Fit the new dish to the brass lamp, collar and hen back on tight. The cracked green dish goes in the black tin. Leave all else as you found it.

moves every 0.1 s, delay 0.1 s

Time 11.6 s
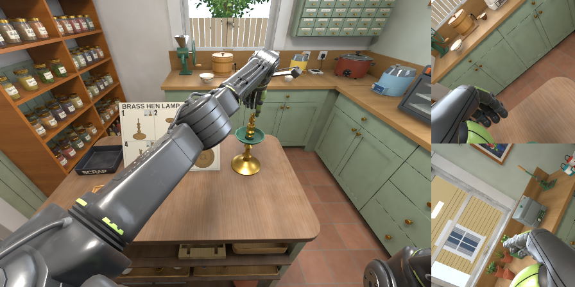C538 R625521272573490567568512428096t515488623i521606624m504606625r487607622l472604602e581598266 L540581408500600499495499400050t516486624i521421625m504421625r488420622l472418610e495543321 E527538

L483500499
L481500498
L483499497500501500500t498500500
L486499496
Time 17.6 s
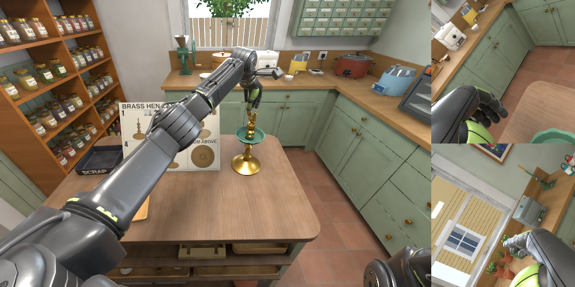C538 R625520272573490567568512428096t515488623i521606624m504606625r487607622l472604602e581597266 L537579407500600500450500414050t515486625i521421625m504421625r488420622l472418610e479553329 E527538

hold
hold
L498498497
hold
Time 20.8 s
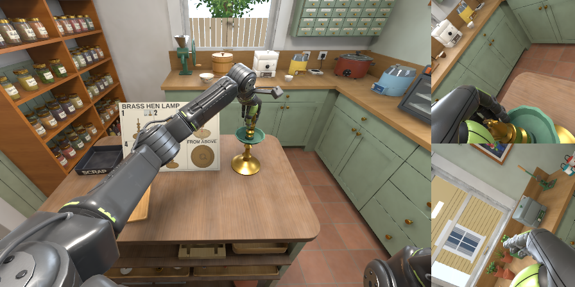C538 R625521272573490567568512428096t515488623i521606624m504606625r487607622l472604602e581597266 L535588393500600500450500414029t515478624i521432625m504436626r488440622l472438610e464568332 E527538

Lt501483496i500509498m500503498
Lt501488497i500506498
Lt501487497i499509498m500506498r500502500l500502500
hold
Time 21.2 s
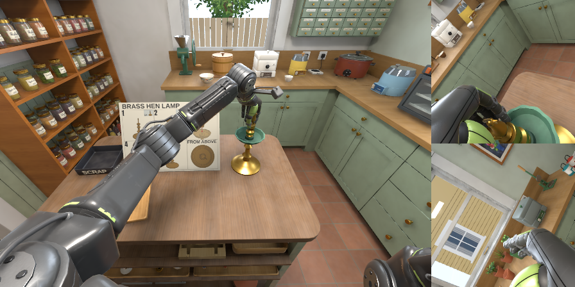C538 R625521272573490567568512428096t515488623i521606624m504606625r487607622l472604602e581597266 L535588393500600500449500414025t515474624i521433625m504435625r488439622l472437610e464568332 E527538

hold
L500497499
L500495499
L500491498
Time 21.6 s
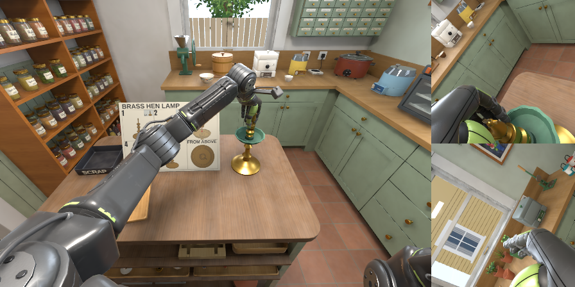C538 R625521272573490567568512428096t515488623i521606624m504606625r487607622l472604602e581597266 L535588393500600500450500414024t515474624i521434625m504436625r488441622l472439610e464568332 E527538

L500489498
L500492498
L500495499t501486497
Lt501484496i500509497
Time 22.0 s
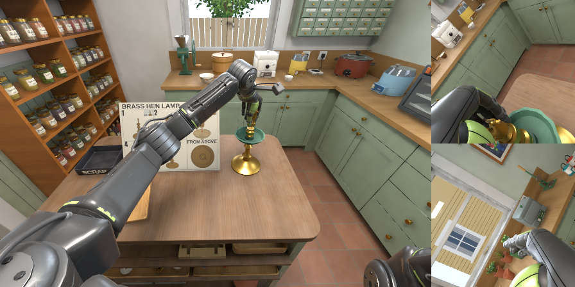C538 R625521272573490567568512428096t515488623i521606624m504606625r487607622l472604602e581597266 L535585393500600500450500414024t515474624i521434625m504436625r488441622l472439610e465566332 E527538

Lt501482495i500511497m501506498
L499498498t501481495
hold
L497496495500499500500
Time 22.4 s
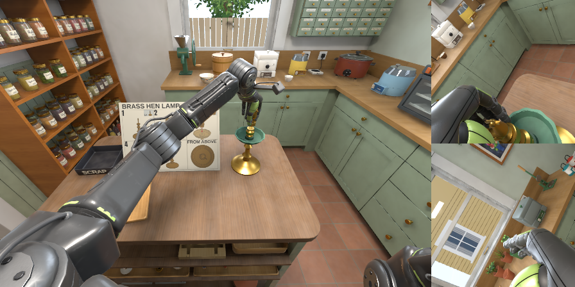C538 R625521272573490567568512428096t515488623i521606624m504606625r487607622l472604602e581597266 L535585393500600500449500414024t515474624i521434625m504436625r488441622l472439610e465566332 E527538

L494491489
L488490478500498500500
L481495467500496500500
L477504460500495500500
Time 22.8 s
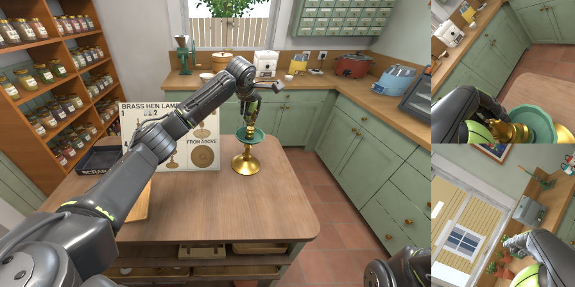C538 R625521272573490567568512428096t515488623i521606624m504606625r487607622l472604602e581597266 L532583386500600500452500412024t515474624i521434625m504436625r488441622l472439610e458569332 E527538

L476515459500494500500
L478525462499493500500
L481533467499493500500
L485539472499494500500e477522490
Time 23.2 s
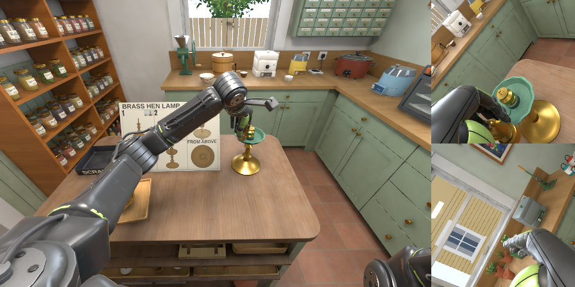C538 R625520272573490567568512428096t515488623i521606624m504606625r487607622l472604602e581597266 L522591370501600501460501408024t515474624i521434625m504436625r488441622l472439610e445580329 E527538

L488544477499494501500
L491547483500493501500
L494549488500493500500
L497549493499494500500
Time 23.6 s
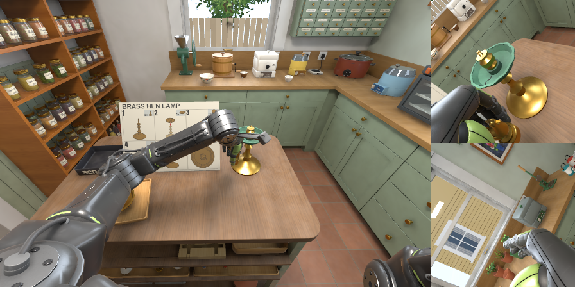C538 R625521272573490567568512428096t515488623i521606624m504606625r487607622l472604602e581598266 L517612361500600500470500405024t515474624i521434625m504436625r488441622l472439610e438590324 E527538

L500549498499495500500
L502545501500495500500
L502537502501496501500e502512493
L501526502
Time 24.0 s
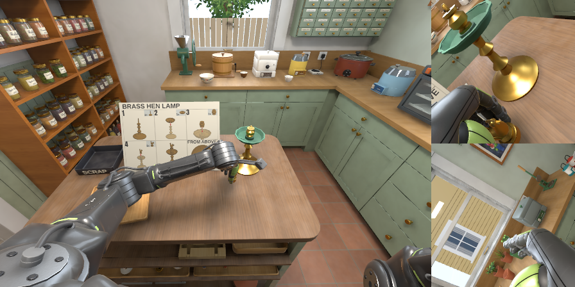C538 R625521272573490567568512428096t515488623i521606624m504606625r487607622l472604602e581598266 L517633361500600499478499403024t515473624i521434625m504436625r488441622l472439610e438598319 E527538

L500518501500499500500t503482495i499512497
L500510499
L500503498
hold
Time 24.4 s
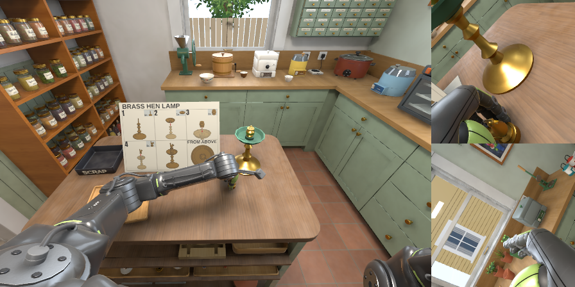C538 R625521272573490567568512428096t515488623i521606624m504606625r487607622l472604602e581598266 L517640362500600500479500402024t515474624i521434626m504436625r488441622l472439610e438600318 E527538

hold
L500499499
Lt501491498i500506498m500503499
Lt500499500i500500501m500500501
Lt500502500i500498500m500498500r500498500l500498500
Lt500504500i500496500m500496500r500495500l500495500
Lt500510500i500490499m500490499r500489500l499486500
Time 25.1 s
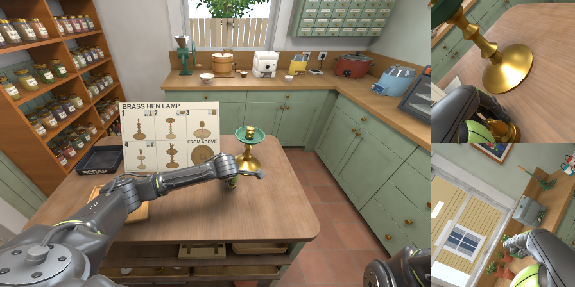C538 R625521272573490567568512428096t515488623i521606624m504606625r487607622l472604602e581598266 L517640361500600500479500402029t515476624i521431626m504434626r488439622l472437610e438600318 E527538

Lt500512500i500488500m500486500r500485500l500483500
L500493499t500507500i500492500r500488500
L500483499m500495500r500490500l501492499
L500469499
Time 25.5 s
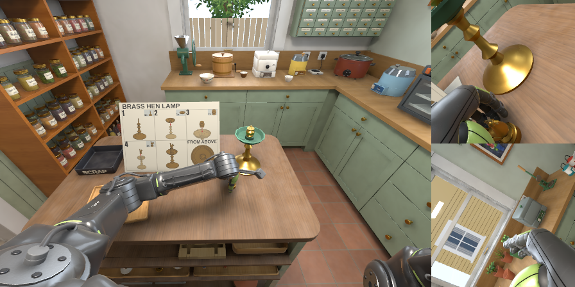C538 R625521272573490567568512428096t515488623i521606624m504606625r487607622l472604602e581598266 L517637361500600500479500402051t515486624i521420626m504420626r488423622l472420609e438599319 E527538

L500457499
L500453499503499498500t500494500i499502500m500501500r500502500l500502500
L500456498509499495500t500488499i499505499m500503499r500502500e496488506
L500458499513498492500t500495500i500503500m500502500e493490504
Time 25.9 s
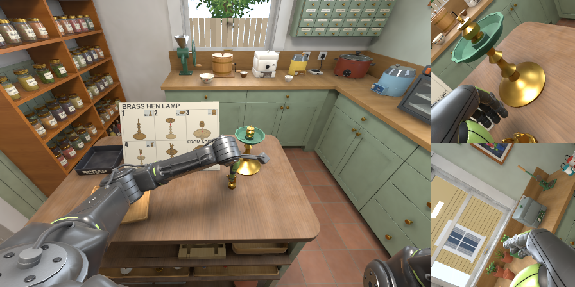C538 R625521272573490567568512428096t515488623i521606624m504606625r487607622l472604602e581598266 L517619361504600506480507402043t515481624i521423625m504422625r488422622l472420609e438594322 E527538

L501458502514497491500t500503500e495492503
L504456506513496491500e502492505
L507453512512495492500e509489508
L511453517508495494500
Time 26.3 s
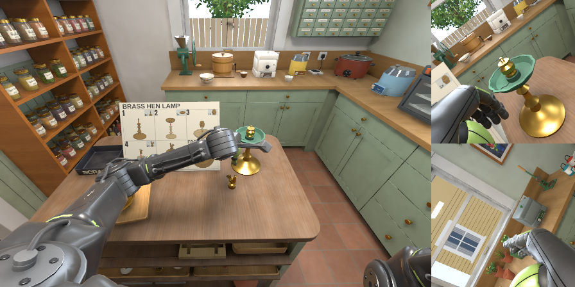C538 R625520272573490567568512428096t515488623i521606624m504606625r487607622l472604602e581597266 L520599366516595526488528405045t515483624i521424626m504423626r488422622l472420609e438589325 E527538

L514455523503495496500
L518461530497494499500
L522468536492494503500
L523478536488496506500
